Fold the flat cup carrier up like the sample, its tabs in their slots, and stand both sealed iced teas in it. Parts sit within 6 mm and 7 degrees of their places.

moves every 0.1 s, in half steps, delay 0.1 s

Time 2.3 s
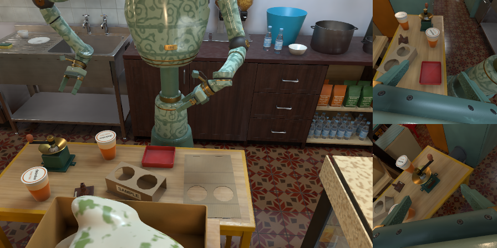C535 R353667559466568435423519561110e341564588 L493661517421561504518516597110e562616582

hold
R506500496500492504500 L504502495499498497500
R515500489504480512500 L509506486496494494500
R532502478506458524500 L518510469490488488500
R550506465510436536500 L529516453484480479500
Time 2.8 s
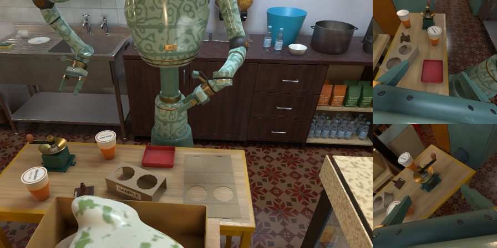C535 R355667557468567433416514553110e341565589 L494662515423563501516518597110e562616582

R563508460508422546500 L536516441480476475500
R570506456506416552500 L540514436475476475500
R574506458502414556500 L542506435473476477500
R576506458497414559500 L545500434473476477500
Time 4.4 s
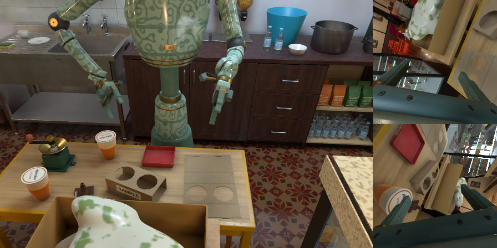C535 R422674527552547429557418488110e352590587 L526644469476551418493584554110e559618584

R586512471453428557500 L527434468466494493500
R585514468451430556500 L527434474466496493500
R583516468450430553500 L526432476466496493500
R580516464450430553500 L525430480467498496500
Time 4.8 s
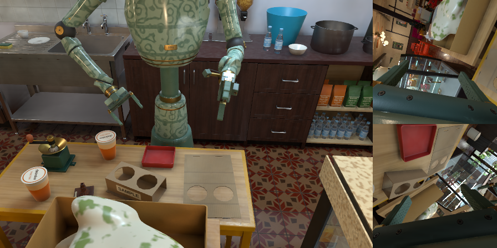C535 R440677521566548442575454547110e359598583 L532630462481531407496595532110e558618584

R576514458449430555500 L522428483467500496500
R573514455449432555467 L520426486467500496500
R569512449450432558500e554524443 L519426490467502498500
R563508441450434558460 L517426494465506495479
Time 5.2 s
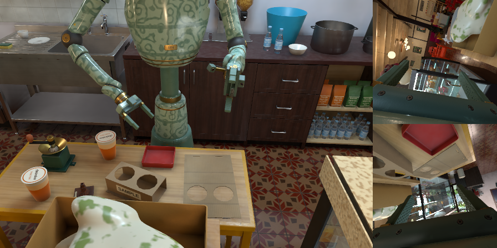C535 R456680512570557457548507587081e369605572 L536615459482509402499600509110e560617583

R558502432452434559500 L517426500466510493500
R555496425451434561500 L516426504466514493460
R549484416452436563500 L511428511467520492460
R545470410453438566500 L508432518467524485484
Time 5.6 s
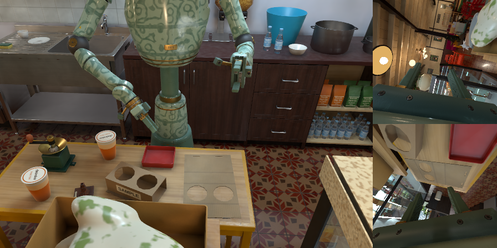C535 R468680497561572466491549587056e381606556 L540600459474486405503599485049e568614582

R541454404455440568500 L509442527471528480500
R540438402456440571500 L511456534477534476500
R537422403459444572500 L517470539483534472500e589416496
R536406407464448572500 L527482542490532470500
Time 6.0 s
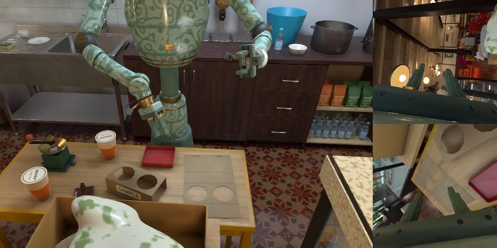C535 R476670477537584461433553551056e396598536 L541588464452474416512593465044e586601580

R531394420473450571500 L534486541494526472500
R523388434482454570500 L543482534494518476500
R513402454490464560500 L539482521496510483500
R504428474495476545500 L528484511497504492500
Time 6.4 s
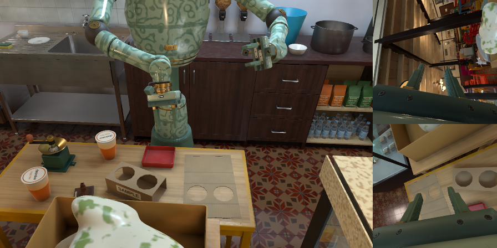C535 R482648461508588453402517514056e414583522 L549585472435481426522588457044e600585581

R497460490501488526500 L515488506497500497500
R497484497500496511500
hold
R499500502500500500500
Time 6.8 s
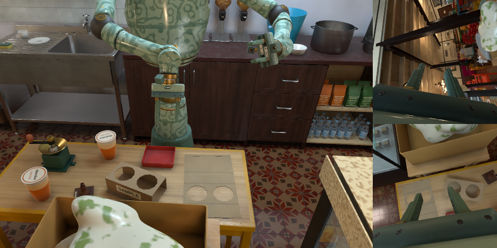C535 R482641459497588453400500506055e422576519 L552583472434481427524587456044e603582583

hold
hold
B500503501
B501511502
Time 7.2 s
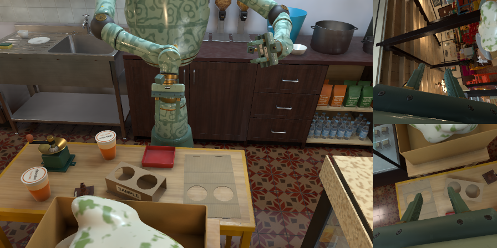C535 R483641459497588453400500506055e422576519 L552583472434481427524587456044e603582583

B501521504
B502531505
B502539507
B503544508
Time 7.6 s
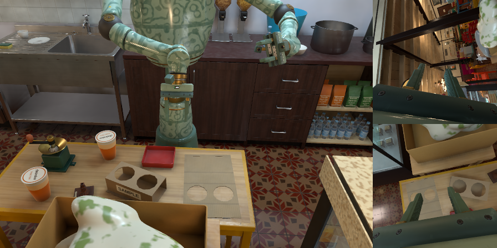C535 R493641460498588453400500505055e430576519 L563583474435481426525586456044e610582584

B503545508
B503543508
B502539507
L496498500 B501532506
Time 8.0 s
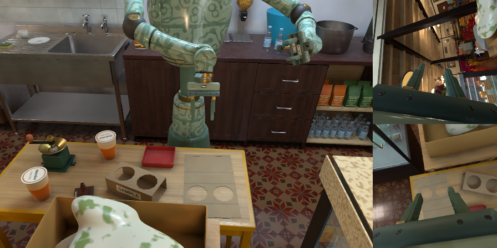C535 R516641462499588453400500502055e451576519 L585583478437481425526587457044e629582589

B501523504
B501512502
hold
hold
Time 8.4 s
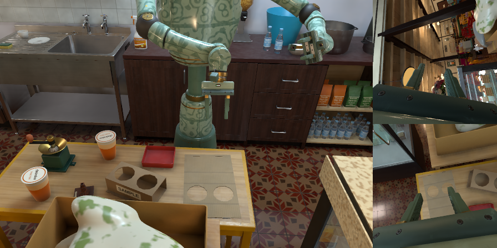C535 R526641463499588453400500502055e462576520 L596583480438481424526587457044e639582592

hold
hold
hold
hold
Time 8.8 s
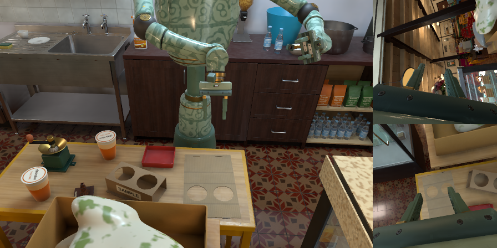C535 R525641463499588453400500502055e462576519 L594583479438481424526587457044e639582591

hold
hold
hold
R499504502 L499504502
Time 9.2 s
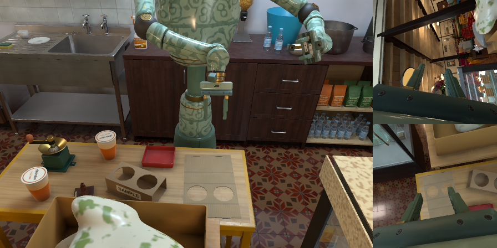C535 R525641463499588453400500502055e462576519 L594583479438481424526587457044e639582592

R501512503e499518502 L501512503e500510500
R502520501e499532502 L502520501e503518499
R500528500e499540502 L500528500e503526499
R500534500e499544502 L498534499e503534499
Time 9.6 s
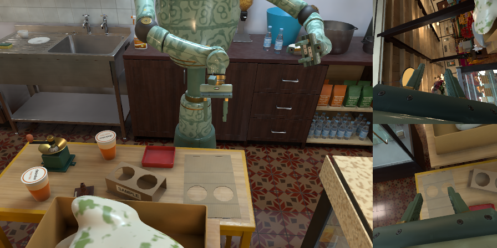C535 R525644463499588453400500501055e462580520 L594586479438481424526587457044e639584591

R499542502e499550502 L497542501e502540501
R499550502e500554504 L499550502e500546500
R500554500e502554505 L501554503e498546499
R500550500e503552503 L500550500e498544499
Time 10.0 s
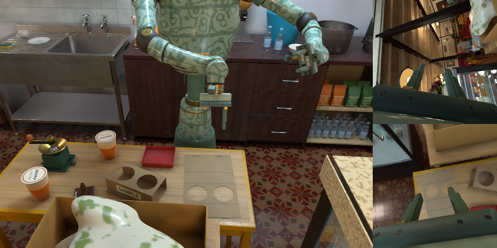C535 R525654463499588453400500502055e462590520 L594596479438481424526586457044e640592591

R497546501e499550502 L498546499e501544498
R497542501e498548499 L497542501e500542500
R499544502e500548500 L499544502e502542501
R500544500e502548501 L501544503e502542501
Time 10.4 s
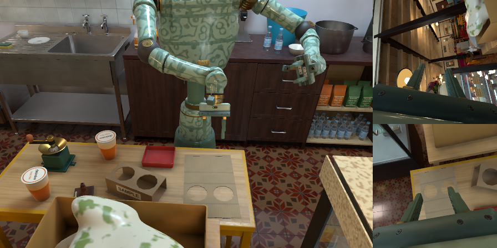C535 R525664463499588453400500502055e462600521 L594606479438481424526587457044e640601591

R500542500e500546500 L502542501e502542501
R500538500e498544499 L500538500e503540499
R499542502e498546499 L498540499e503542499
R499546502e500550500 L497544501e500544500
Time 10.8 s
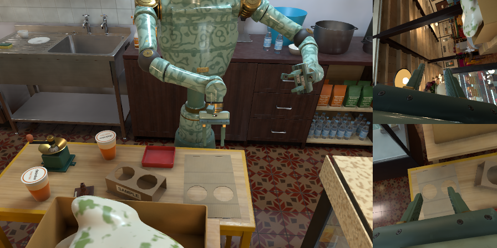C535 R525672463499588453400500502055e462610521 L594615479438481424526587457044e640610591

R499544502e500548500 L499544502e502542501
R500540500e500546500 L502542501e503540499
R500540500e499544497 L502540501e503540499
R499540502e499546497 L500538500e503542499
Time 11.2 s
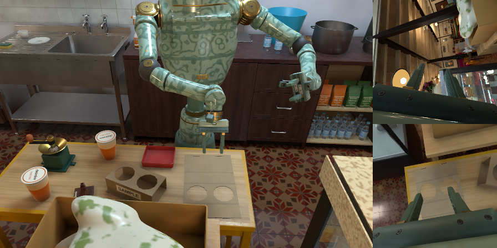C535 R525682463499588453400500502055e462620521 L594624479438481424526587457044e640619591

R499542502e499548497 L497542501e503542499
R500542500e499548497 L499542502e503542499
R500544500e499548497 L500542500e503544499
R500544500e499548497 L500544500e503544499
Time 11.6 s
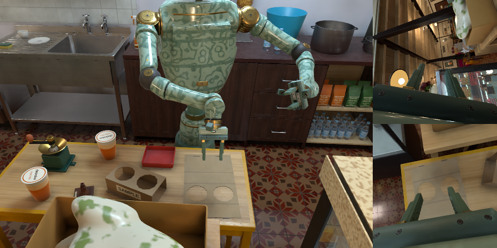C535 R525691463499588453400500502055e461630521 L594633479438481424526586457044e641627591

R499544502e499548497 L497544501e503544499
R499542502e499548497 L499542502e503542499
R500538500e497546497 L499538502e504540500
R498540499e498548495 L500540500e504540500
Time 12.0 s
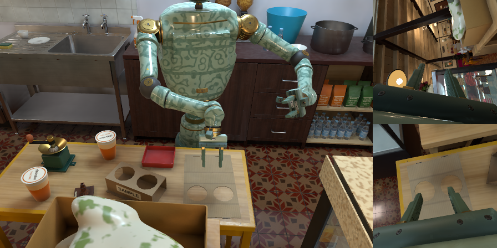C535 R525700463499588453400500501055e461640520 L594642479438481424526587457044e641637590

R498542499e498548495 L500542500e503542499
R499542502e497548497 L500542500e503542499
R499540502e499548497 L499540502e504540500
R499540502e498548495 L499540502e504540500
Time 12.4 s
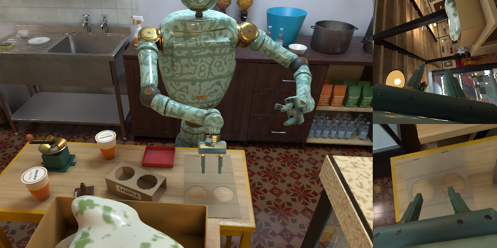C535 R525709463499588453400500502055e460650519 L594651479438481424526587457044e642645590

R500540500e498548495 L499540502e504540500
R500538500e498548495 L500536500e504540500
R500530500e497544492 L500530500e506536500
R499522502e497538492 L499522502e506528500
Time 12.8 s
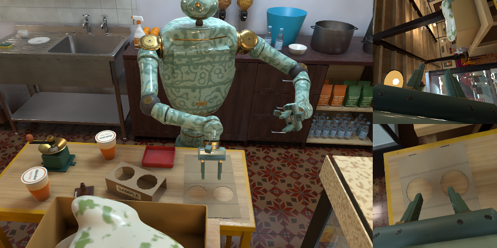C535 R525717463499588453400500502055e460660518 L594659479438481424526587457044e643653590

R500512500e499524497 L499514502e504516500
Re500510500
hold
hold
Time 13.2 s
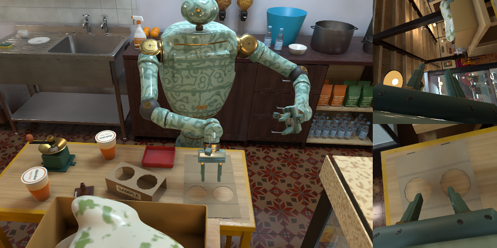C535 R525719462499588453400500502055e459665517 L594661479438481424526586457044e644657590

hold
R500514496500500500497
R499528487 L499500502
R498546478500500500494
R496554471500500500493
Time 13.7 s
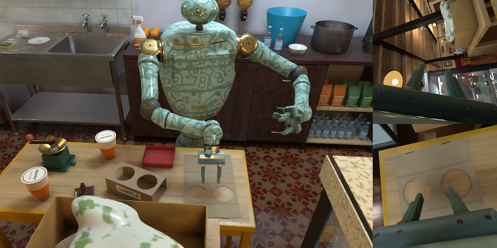C535 R525722461499588453400500502052e460666518 L594662479438481424526587457044e644657590

R496550477
R499536487
R498522493500498500500
R500512496
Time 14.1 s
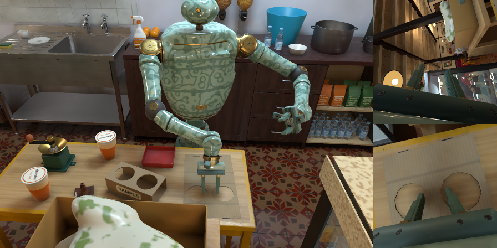C535 R524732456499588453400500502045e465667519 L594662479438481424526587457044e644657590

R499510497
hold
R498510499500502500477
hold
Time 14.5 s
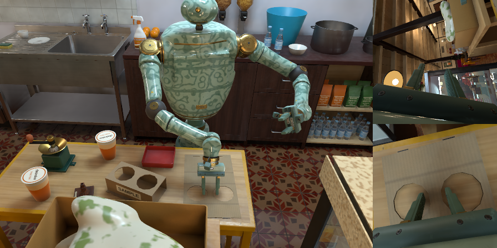C535 R525732456500588453400500501045e465667519 L594661480438481424526586457044e644657590

hold
hold
hold
R499510497502500501494
hold
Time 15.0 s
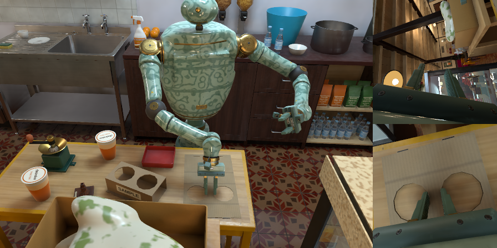C535 R525732456500588453400500501026e465667519 L594661480438481424526586457044e644657590

hold
R498496499496500500500 L499500497
R498480499487500501500 L499498497
R499450504477500500500 L499496497
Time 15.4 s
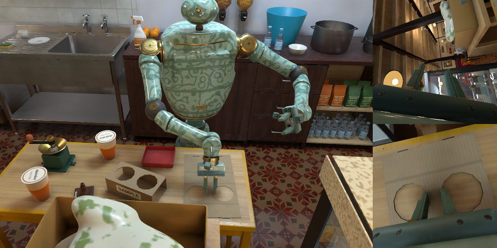C535 R525732456500587451400500501026e465667519 L594662479438481424526587457044e644657590

R500424511470500501500 L498492499
R502412518463500501500 L498494499
R506408517460498499500 L499494497
R513412516460494499500 L499496497
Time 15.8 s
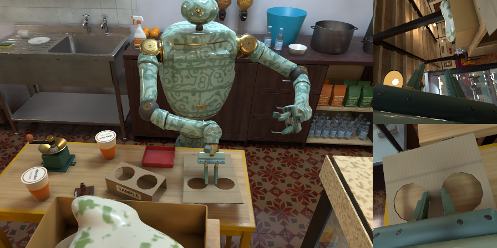C535 R525716459500574433400500501026e458668519 L594661479438481424526587457044e644657590

R525414512460488499500 L495496496
R535418509460482498500 L488500493
R540424507461476496500 L481506488
R540430509462474494500 L474514484
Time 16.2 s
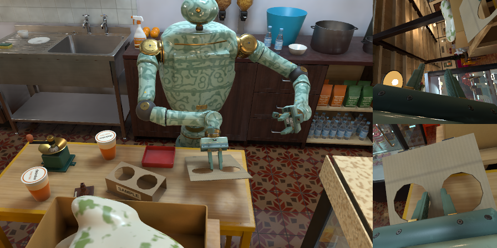C535 R530699461508552415400500491026e455667518 L592660477438481424526587457044e643657589

R539436511464472495500 L469518482
R535442509467470492500 L467520481
R533450508469466490500 L465522480
R531458503476464491500e473462481 L465520480
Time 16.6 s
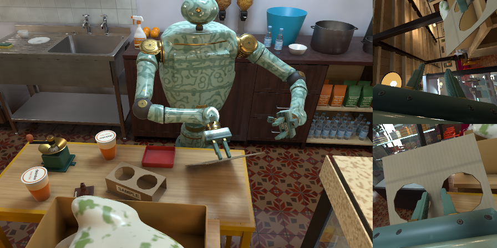C535 R538686463529528408405501470026e451663516 L586664473438481424526586457044e640661584

R529468496481466493500e477460483 L468518483
R522480493487474495500e483468487 L477514487
R515488495493482497500e490480494 L486508492
R506496496496490499500 L493504497
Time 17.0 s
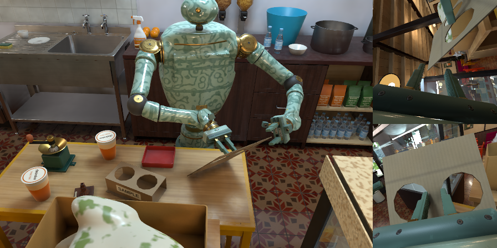C535 R544681462549515414413500451026e447656513 L580668470438481424526587457044e636666580

R501498498
hold
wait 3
R502498501 L501498503
hold
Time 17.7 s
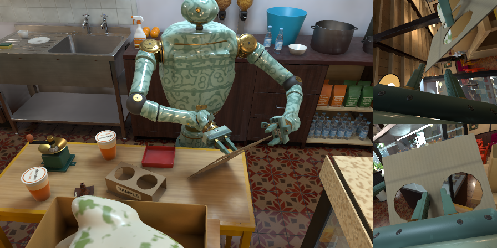C535 R544680462551514415414500448026e446655513 L579668469438481424526587457044e635666579

hold
R499498502
hold
hold
L494496493491500495497
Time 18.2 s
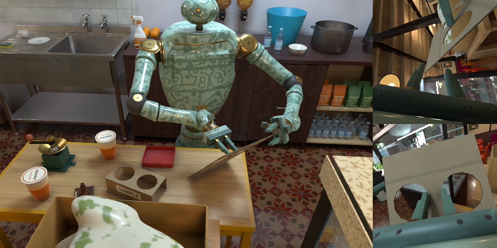C535 R544680462551514415414500448026e446655513 L580668470438481424526587457044e635666579

L487492482481500488490
L477486470467500481500
L470484461460500476493
L464482460466500478500
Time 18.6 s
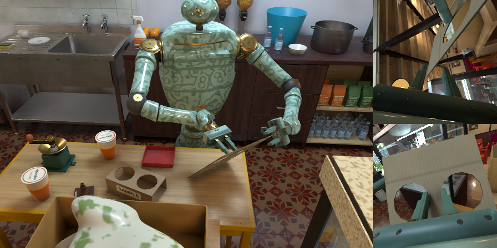C535 R545680462551514415414500448026e446655513 L577666465435475428534575443027e632668575

L463480462474500484497
L470484473483500489500
L479490483490500494476
L490494492
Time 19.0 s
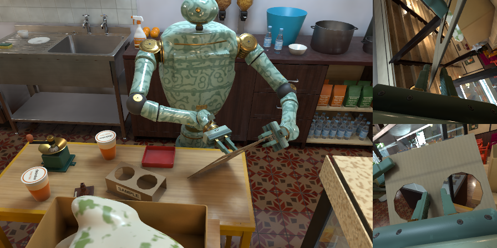C535 R544680462551514415414500448026e446655513 L570663458432470433541560431010e624669565

hold
L498498499500498500500
hold
hold
R499498502500500500500
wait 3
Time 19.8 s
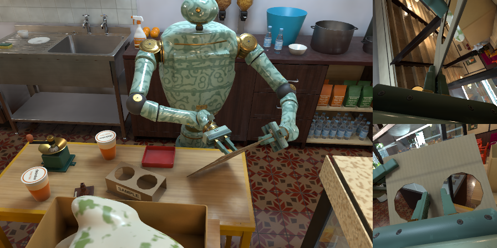C535 R544680461551514415414500449026e446655513 L569663457432470434541559431002e623669564

R499498502
hold
hold
hold
R499500502500500500512
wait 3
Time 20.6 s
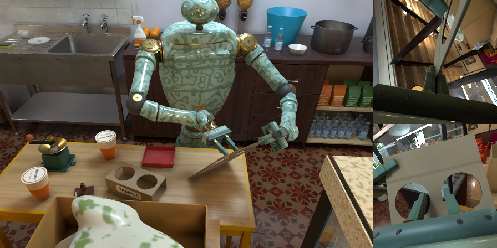C535 R544680462551514415414500449038e446655513 L569663457432470433542559431002e623669564

R500498500
R498498506 L499500502498500499500
R496496516 L501498503496500499500
R489500528 L498496506490500494500
R479506537502500501500 L495494509483500489500
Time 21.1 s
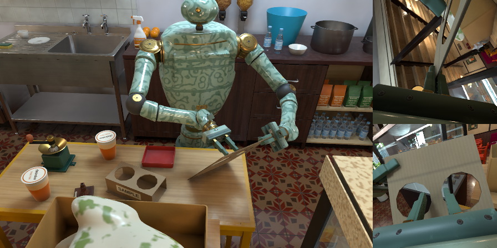C535 R544680463551514415414500449038e445655513 L569663457432470433542558430002e623670564

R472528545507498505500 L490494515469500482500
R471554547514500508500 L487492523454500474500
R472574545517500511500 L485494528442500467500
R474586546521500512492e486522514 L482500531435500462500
